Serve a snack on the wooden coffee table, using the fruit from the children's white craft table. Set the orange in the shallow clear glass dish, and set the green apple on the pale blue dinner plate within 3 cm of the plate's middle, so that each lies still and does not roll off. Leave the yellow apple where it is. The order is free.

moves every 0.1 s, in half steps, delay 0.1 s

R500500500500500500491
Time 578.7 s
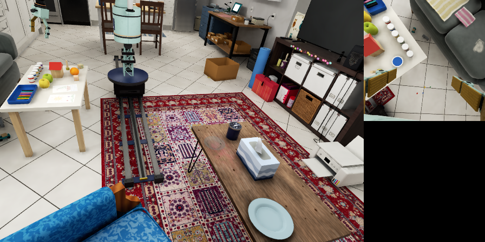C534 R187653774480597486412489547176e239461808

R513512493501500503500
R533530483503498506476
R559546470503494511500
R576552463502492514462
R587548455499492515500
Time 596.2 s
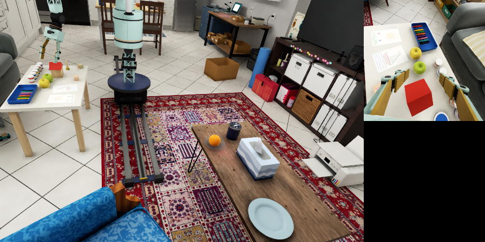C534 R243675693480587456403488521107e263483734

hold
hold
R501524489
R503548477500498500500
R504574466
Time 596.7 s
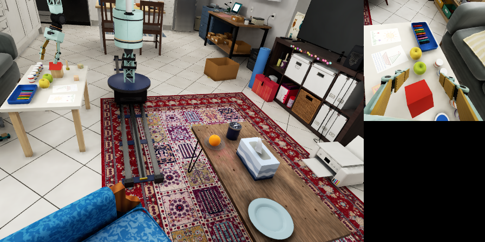C534 R243678691480588456403488521107e264484732

R504580462
R501586458
R499588459499498502500
R494578463
R490568468
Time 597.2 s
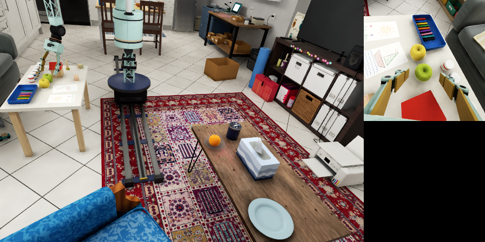C534 R243699681481588457403488519107e264505723

R487552473
R490542481
R495522488
R499508497
hold
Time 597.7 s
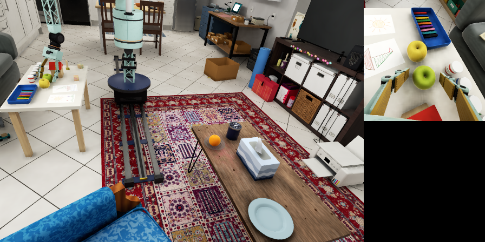C534 R241710676480588456403488519107e264518720

R500500500500500500463
R500500500
hold
hold
hold
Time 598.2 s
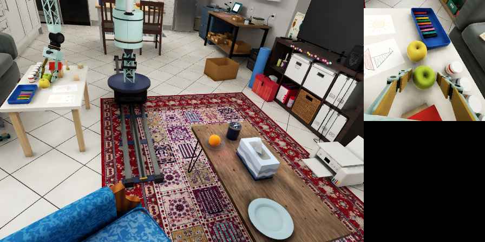C534 R241710676480588456403488519081e264518720

hold
hold
hold
R500472500
R501444498
R508414497500504500500
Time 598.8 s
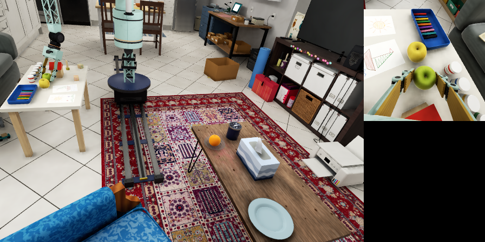C534 R241707676480587456403487519072e264517720

R522410500500506500500
R544412498500512500500
R561426495500518500500
R568446495500520500500
R562460498500518500500
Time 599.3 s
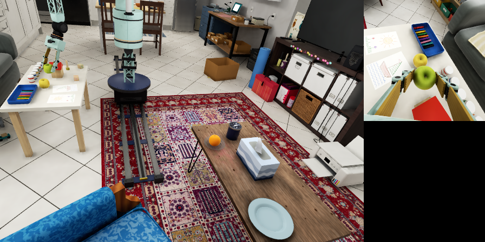C534 R251686675476587457405488529072e274496718

R537478499500512500500
R514492498
hold
hold
hold
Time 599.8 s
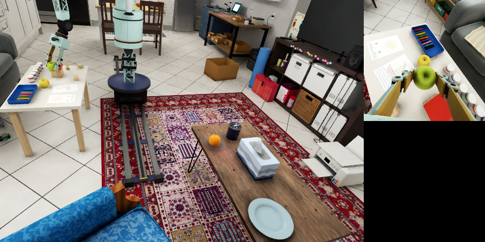C534 R257682675472587459407487536072e283491714

hold
B500501501
B500503503
B499506506
B498510509
B498514512
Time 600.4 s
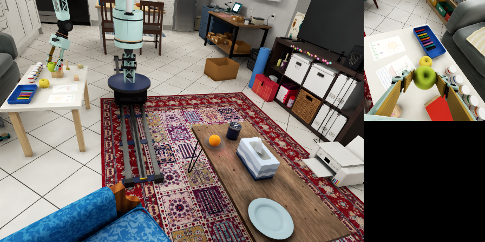C534 R260682672473587459407488534072e284491712

B498518515
B498521518
B498524520
B498528523
B498532526
